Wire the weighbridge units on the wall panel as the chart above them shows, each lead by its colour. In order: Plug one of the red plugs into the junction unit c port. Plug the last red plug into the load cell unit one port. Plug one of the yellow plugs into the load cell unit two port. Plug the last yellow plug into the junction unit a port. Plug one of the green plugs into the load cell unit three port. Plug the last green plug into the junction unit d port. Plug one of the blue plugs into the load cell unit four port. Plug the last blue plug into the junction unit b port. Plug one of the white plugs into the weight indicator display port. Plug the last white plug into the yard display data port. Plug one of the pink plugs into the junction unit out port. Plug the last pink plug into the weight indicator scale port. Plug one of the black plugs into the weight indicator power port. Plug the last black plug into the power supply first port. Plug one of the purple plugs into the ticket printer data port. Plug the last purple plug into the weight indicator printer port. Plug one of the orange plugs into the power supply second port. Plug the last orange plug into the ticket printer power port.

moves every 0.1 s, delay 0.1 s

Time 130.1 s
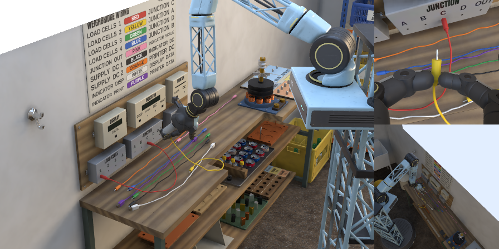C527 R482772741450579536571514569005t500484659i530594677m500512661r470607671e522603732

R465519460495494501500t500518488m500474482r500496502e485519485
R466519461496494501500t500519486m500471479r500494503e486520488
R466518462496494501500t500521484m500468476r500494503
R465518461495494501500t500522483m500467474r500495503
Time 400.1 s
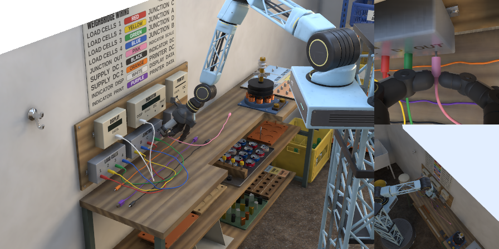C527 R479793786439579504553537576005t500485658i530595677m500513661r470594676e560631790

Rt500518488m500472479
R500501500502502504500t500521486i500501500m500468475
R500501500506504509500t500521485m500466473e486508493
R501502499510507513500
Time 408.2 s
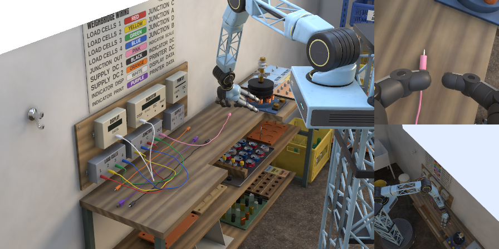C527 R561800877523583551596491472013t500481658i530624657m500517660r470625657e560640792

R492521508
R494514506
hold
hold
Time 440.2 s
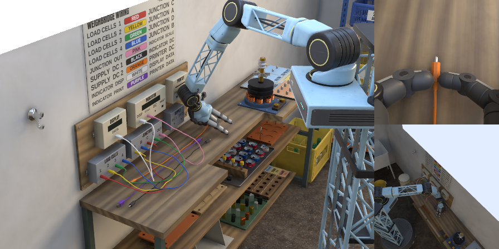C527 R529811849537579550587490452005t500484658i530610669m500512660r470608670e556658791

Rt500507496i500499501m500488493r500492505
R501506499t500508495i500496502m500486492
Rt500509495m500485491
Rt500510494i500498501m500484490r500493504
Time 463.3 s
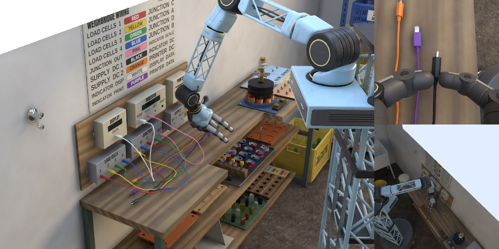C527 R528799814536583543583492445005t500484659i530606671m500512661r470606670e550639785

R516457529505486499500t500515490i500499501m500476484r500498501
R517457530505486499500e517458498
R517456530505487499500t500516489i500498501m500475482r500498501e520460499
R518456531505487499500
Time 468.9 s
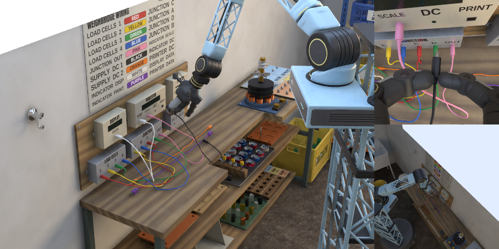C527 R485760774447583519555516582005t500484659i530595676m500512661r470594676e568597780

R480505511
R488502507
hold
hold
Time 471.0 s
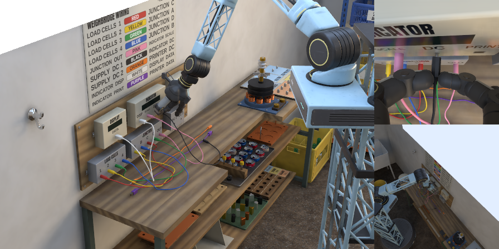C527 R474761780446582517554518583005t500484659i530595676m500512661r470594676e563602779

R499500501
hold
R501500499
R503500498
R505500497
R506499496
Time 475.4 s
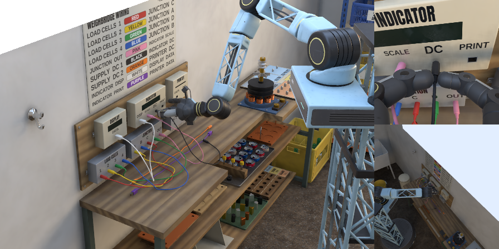C527 R475761781415527544550517585004t500484660i530594676m500512661r470594676e573647800

R492500506
R493500505
R492499506
hold
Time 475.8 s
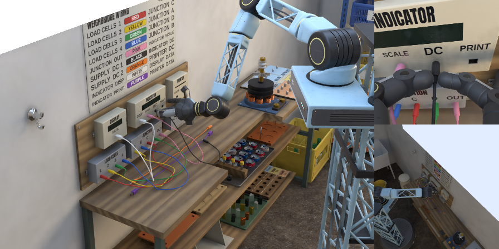C527 R474761781415528544549517585005t500484659i530594676m500512661r470594676e573647800

R492499507
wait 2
R492499506t500523484i500502500m500467475r500502500
R494499505t500515490i500510495m500478485r500512494
R496499504501500501500t500504496i500522488m500495496r500517491
R497499503t500498498i500522487m500505499r500521487
Rt500497499i500516489m500506500r500518487
Rt500497499i500511491m500506500r500514489
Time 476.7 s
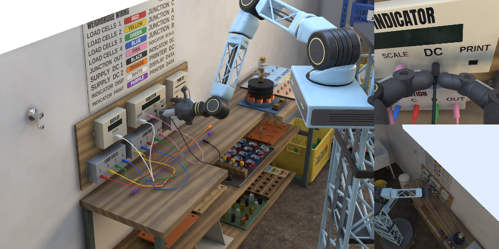C527 R473761781414526544549517585005t500483658i530613666m500512660r470611668e573647800

Rm500503501
hold
Rm500499500
Rt500501501i500501499m500499500
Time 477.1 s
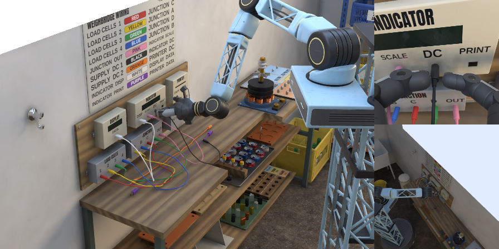C527 R473761782414526544549517585013t500481657i530624658m500517660r470624657e573647800

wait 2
R507493497
R515485494
R524479493500501499500
R529478496499501497500
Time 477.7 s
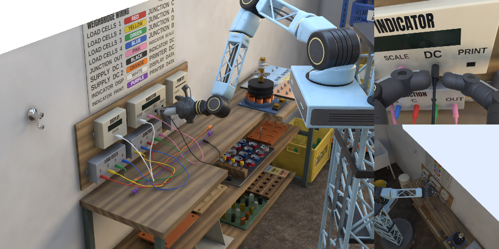C527 R475758781414526544549517585012t500481658i530624657m500517660r470624657e575644800

R537482507497503493500
R545489518496504489500
R550499524495505487500
R550507525494505486500
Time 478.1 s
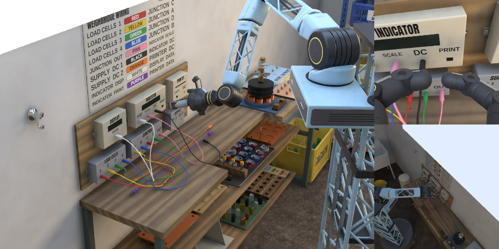C527 R490752783419535546554515583012t500481658i530624657m500516660r470624657e583631801

R545520523494506484500
R540530521494506484500
R534540517494506484500
R531544517494506484500
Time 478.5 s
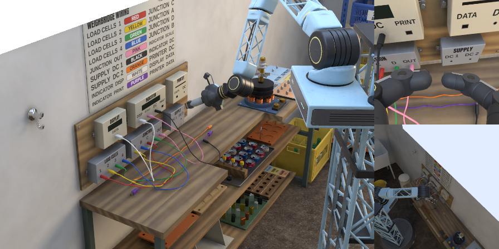C527 R509759792431554549562510578012t500481658i530625657m500516660r470624657e591620801

R529546515494506485500
R528546514495505485500
R528547514495505485500
R527546515495505485500
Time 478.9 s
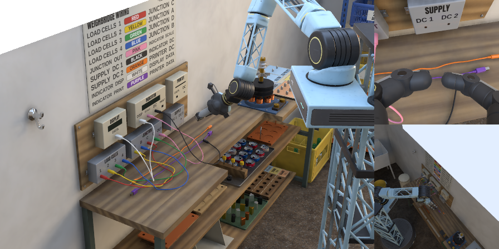C527 R521778799447570548569502572012t500482658i530625657m500517660r470624657e588624801

R523545514495505486500
R518543513495505488500
R508538513497504491500
R499533512498502494500
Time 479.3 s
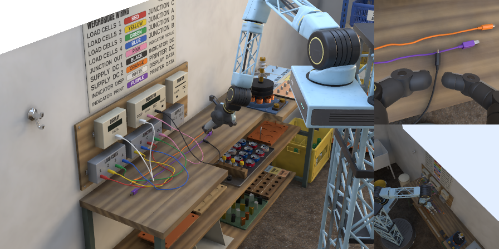C527 R531796805464581546573494568012t500482658i530625657m500517660r470624657e581631800

R493526510
R490520507
R493511504
R497504502
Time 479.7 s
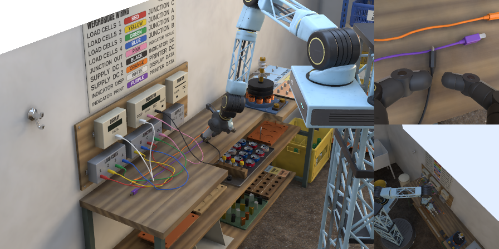C527 R529808809469584545574491566012t500482658i530625657m500517660r470624657e575640800

hold
hold
hold
R497505502500499500500
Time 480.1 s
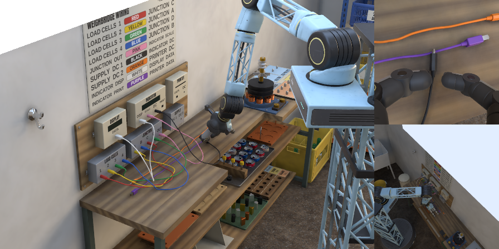C527 R529809810469584545574491566012t500482658i530625657m500517660r470624657e575641800

R495509504500498500500
R495512504
R497511502500499500500
R499510501
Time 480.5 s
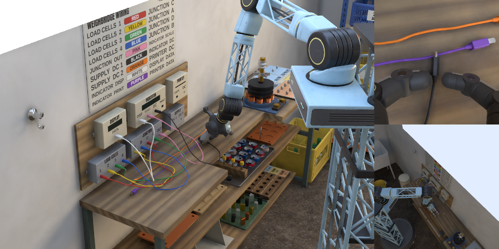C527 R527812811469584545573491568012t500482658i530625657m500517660r470624657e574644800

R500508500
R500505500
R500502500
Rt500499500
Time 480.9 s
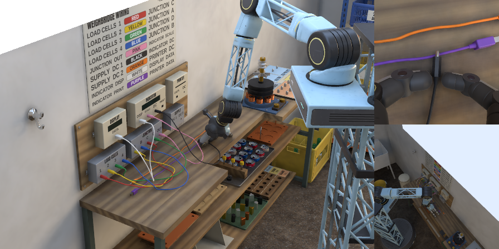C527 R527815811468584545573491568011t500482658i530625657m500517660r470624657e574647800

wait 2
Rt500503501m500496500
Rt500504501m500495500
Rm500495500
Rt500504500m500495500
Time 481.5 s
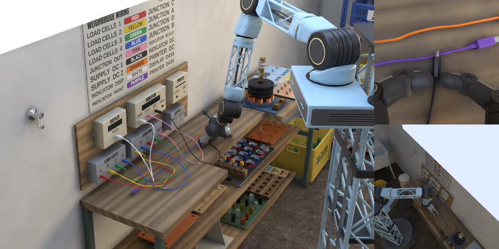C527 R526815811468584545573491568006t500484658i530625657m500513660r470624657e574647800

Rt500501499i500499501m500496498r500499501
Rt500505496i500494505m500489493r500494505
Rt500509494i500493506m500483489r500493506
Rt500511493i500492506m500482488r500493506
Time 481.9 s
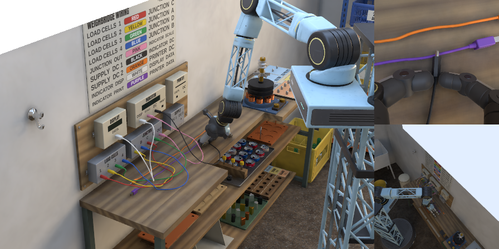C527 R527815811468584545573491568005t500484658i530622659m500512660r470623658e574647800

Rt500512493i500492506m500481488r500492506
Ri500492506r500492506
Ri500492505
Ri500492505r500492506
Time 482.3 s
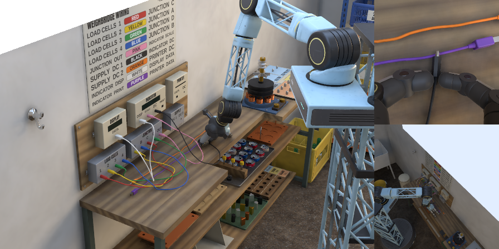C527 R527815811469584545573490568005t500484658i530612667m500512660r470620661e573647800

Ri500492505
Rt500513492i500492505m500480487
R500501500i500492505m500479486r500492506
R500500500t500514492i500493504m500478486
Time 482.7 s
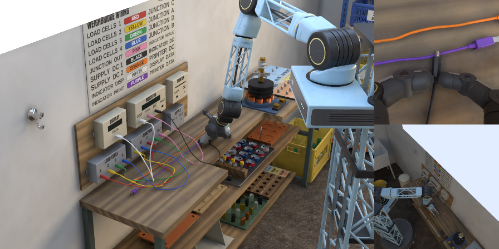C527 R527815811469584545573490568005t500484658i530603673m500512660r470619661e573646799

hold
R500499500
R500498500r500492506
R500495499
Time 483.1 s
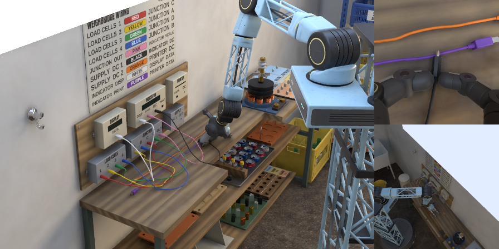C527 R527814812469584545573490568005t500484658i530598676m500512661r470617663e573646799

R502488498i500499500r500492505
R502480498r500492505
R496472496501498500500t500513492i500498500m500480487r500492505
R487469494502496499500t500509494i500496501m500485491r500492505
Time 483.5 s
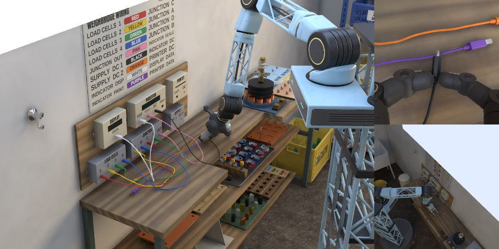C527 R527809811468584545573491568005t500484658i530596676m500512661r470608669e574642800

R473470490504493498500t500507495m500488493r500492505
R463474489505491497500t500507496i500499501m500489494r500491504e471476480
R458479490505490497500m500488493r500494503e467481477
R459483495504491497500i500501500m500489494r500496502e468485477
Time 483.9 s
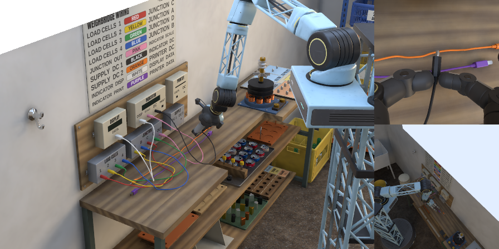C527 R516797807466582546565485575005t500484658i530593677m500512661r470598675e566631794

R464490502503494498500r500497501
R469497507502497499500
R476502511
R481503510
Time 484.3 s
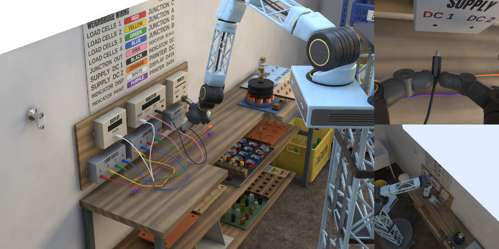C527 R502794808465581547559480578005t500484658i530594677m500512661r470594676e556627786

R489502507
hold
hold
hold
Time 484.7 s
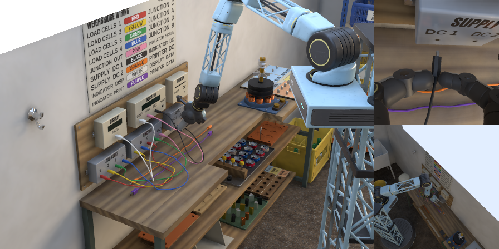C527 R498795810465581547559480579005t500484658i530594677m500512661r470594676e553628785

R499499500t500509494i500501499m500487492r500501500
R497498501m500486492
R496498502
R496498502
R496499502
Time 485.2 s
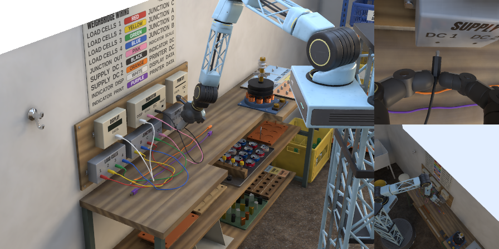C527 R497794811465581547559480578005t500484658i530595676m500512661r470595676e553628784

R496498502
R496499502
R496499502
R496500502
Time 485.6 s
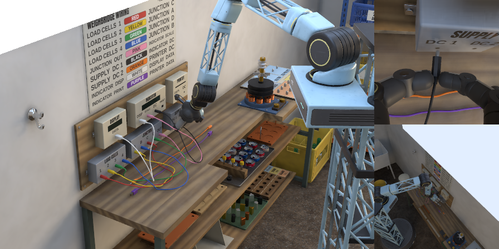C527 R495794812464581547559480578005t500484658i530595676m500512661r470595676e552627784

R496499502
hold
Rt500510494m500484491
R499499501t500512493m500482489
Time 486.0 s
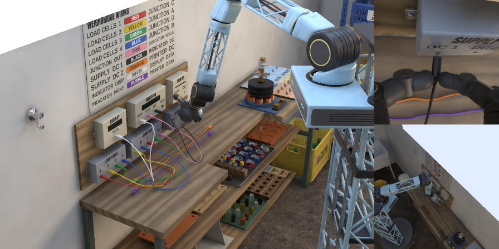C527 R494793812465581547559480578005t500484658i530595676m500512661r470595676e551627783

Rt500514491m500479486
Rt500516490m500476484
Rt500517488m500474482
R499500501501499501500t500520486m500469477
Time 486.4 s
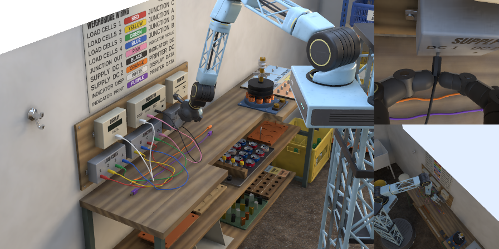C527 R494793812465581547559480579005t500484658i530595676m500512661r470595676e551627783

R500501501505497506500t500521485m500468476
R501501502508495512500t500522484m500467475
R502501502510494516500
R502501501511494517500
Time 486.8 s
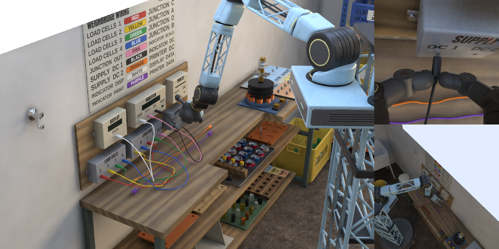C527 R494794812457575550557480579005t500484659i530595676m500512661r470595676e556632788

R501501501512494517500
R501501500511493517500
R501501501511493517500
R501502501511493517500
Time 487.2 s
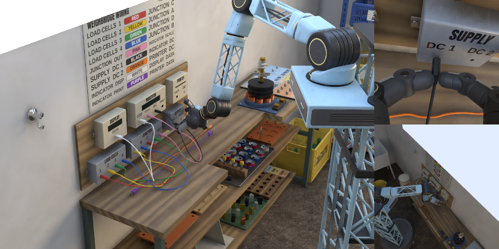C527 R494794813438556555555480581005t500484659i530595676m500512661r470595676e566646796

R501502501511494517500
R501502501511494516500t500523484m500466474
R501501501507496511500
hold
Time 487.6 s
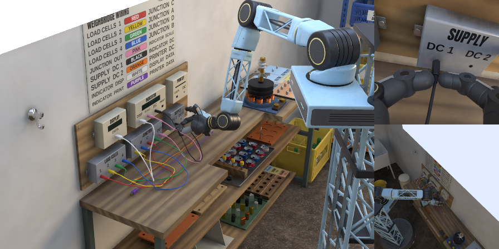C527 R495794813423532556552480583005t500484659i530595676m500512661r470595676e572662800

R500499500501500502500t500522485i500499501m500467475r500499500
hold
Rt500523483m500465472
Rt500521485m500468476
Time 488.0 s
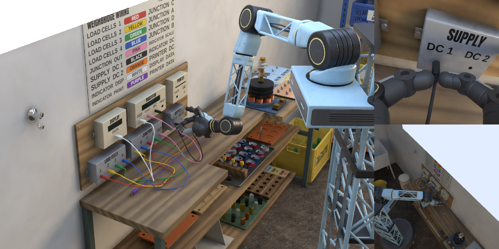C527 R495794813421527556552480583004t500485659i530595676m500512661r470594676e573666800

R499500501t500523483m500465472
R498500502
R496500504
R495500505
R493500505
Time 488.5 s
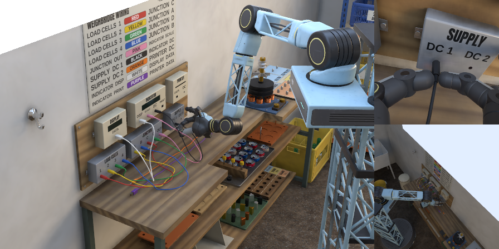C527 R495794814421527555552480583005t500485659i530594677m500512661r470594676e573666800

R492499505500500500500
R492499506
R492499506
hold
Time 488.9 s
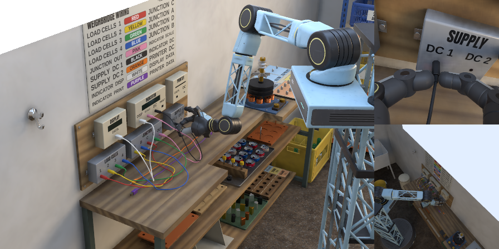C527 R494794814421527555551480583005t500485659i530594677m500512661r470594676e573666800

hold
Rt500523484i500501499m500465473r500501500
R494500505t500517488i500508496m500473481r500509496
R496499504t500506495i500519489m500490493r500520489
R497499503t500498499i500521488m500502499
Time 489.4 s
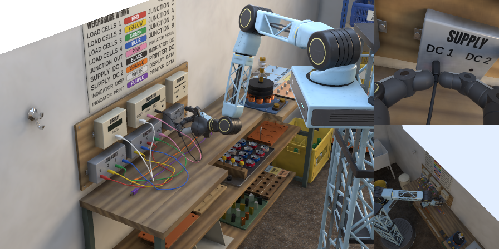C527 R494794814421527555552480583005t500484659i530598675m500512661r470598675e573666800

Rt500497499i500516490m500505499r500519487
Rt500497500i500514490m500506500r500515489
Rt500497500i500510492
R500501500i500507494m500501500
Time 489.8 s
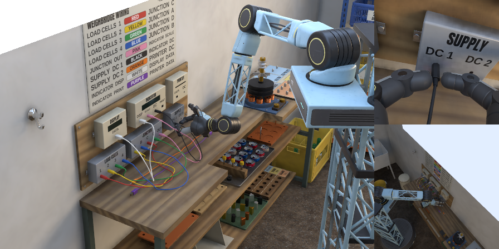C527 R493794815421527555552480583012t500482658i530620661m500517660r470621660e573666800

Rt500499500
Ri500502498m500499500
Rt500501500i500504497
R501500499
Ri500502498
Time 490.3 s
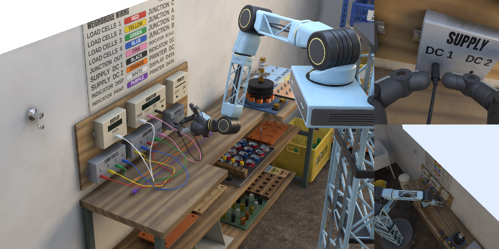C527 R493794815421527555552480583013t500480658i530623659m500517660r470625657e573666800

hold
R500500500
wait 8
R499499500
hold
hold
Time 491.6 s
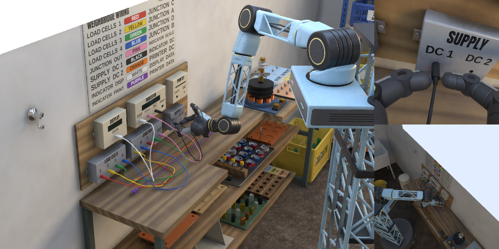C527 R493794815421527555552480583012t500481657i530625657m500517660r470625657e573666800

hold
R506493495
R512486490
R518479486499501500500
R521478487498504499500t500499500
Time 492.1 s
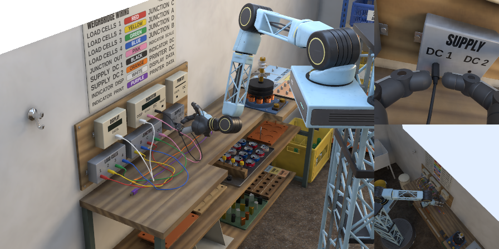C527 R495791813421527555552480583012t500481657i530625657m500517660r470625657e574663800

R522482494496509499500
R523488503494514498500m500501500
R524494509492516497500
R523497510492517497500
